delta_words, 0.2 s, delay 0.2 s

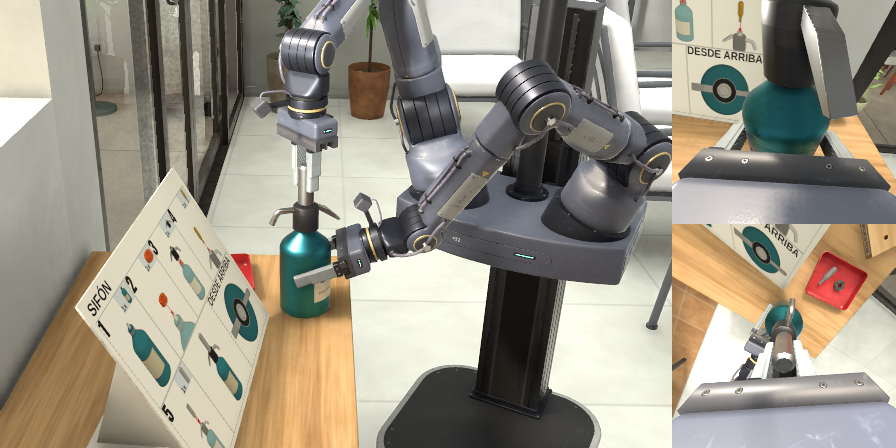R -36 524 1271, 0 100 0, -62 0 79, 27. L -42 690 1270, -93 36 -3, -3 0 100, 89. Base. Camera 773, 1 43 90, 100 -3 0

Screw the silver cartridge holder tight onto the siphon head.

R right 0 cw 52 close 11 L right 1 down 4 tipright 1 close 11 B500500500
